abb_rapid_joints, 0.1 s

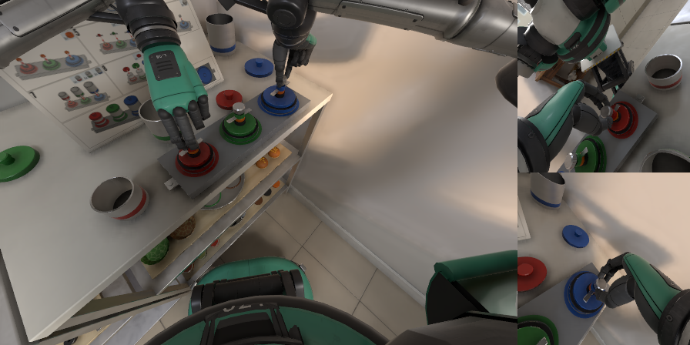R joints 111 40 -90 107 55 -95 93, 589 -136 97, 7 -3 -100, 88 -46 8, 21, tips 15 29 124, 24 65 125, 7 65 124, -10 43 56, -22 41 51. L joints 98 33 -75 92 128 -110 -96, 419 85 95, -7 -3 -100, 97 25 -8, 21, tips 15 -29 124, 24 -64 125, 6 -64 125, -10 -42 56, -22 -41 51. Torso joints 152. Base. Camera 181 -11 352, 49 -10 -87, -14 -99 4
T_ROB_R: MoveAbsJ [111.1,40.1,-90.3,107.2,54.6,-94.5,92.5], vmax, fine, tool0;
T_ROB_R: g_MoveTo 20.5;
T_ROB_R: Set_thumb [15.2,29.5,123.8];
T_ROB_R: Set_index [23.8,65.2,124.6];
T_ROB_R: Set_middle [6.6,64.7,124.4];
T_ROB_R: Set_ring [-9.8,42.7,56.2];
T_ROB_R: Set_little [-21.9,41.5,50.8];
T_ROB_L: MoveAbsJ [98.5,33.4,-75.4,92.0,127.6,-109.9,-96.2], vmax, fine, tool0;
T_ROB_L: g_MoveTo 20.5;
T_ROB_L: Set_thumb [15.3,-28.5,123.9];
T_ROB_L: Set_index [24.0,-64.0,125.3];
T_ROB_L: Set_middle [6.0,-64.1,124.8];
T_ROB_L: Set_ring [-10.0,-42.1,56.2];
T_ROB_L: Set_little [-21.8,-41.0,51.0];
Set_torso [151.5];
Set_base [0.0,0.0,0.0];

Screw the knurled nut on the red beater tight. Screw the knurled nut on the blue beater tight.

T_ROB_R: MoveAbsJ [111.0,40.3,-90.2,107.2,54.6,-94.4,92.0], vmax, fine, tool0;
T_ROB_R: g_MoveTo 22.8;
T_ROB_R: Set_thumb [15.2,28.4,123.8];
T_ROB_R: Set_index [23.7,67.2,124.6];
T_ROB_R: Set_middle [6.6,66.7,124.4];
T_ROB_R: Set_ring [-9.8,41.8,56.1];
T_ROB_R: Set_little [-21.3,41.6,51.5];
T_ROB_L: MoveAbsJ [98.4,33.6,-75.4,92.1,127.6,-109.5,-95.8], vmax, fine, tool0;
T_ROB_L: g_MoveTo 22.4;
T_ROB_L: Set_thumb [15.3,-28.2,123.7];
T_ROB_L: Set_index [24.0,-66.0,125.2];
T_ROB_L: Set_middle [6.0,-64.7,124.5];
T_ROB_L: Set_ring [-10.5,-41.7,56.7];
T_ROB_L: Set_little [-21.0,-40.1,51.7];
Set_base [0.1,0.0,0.0];
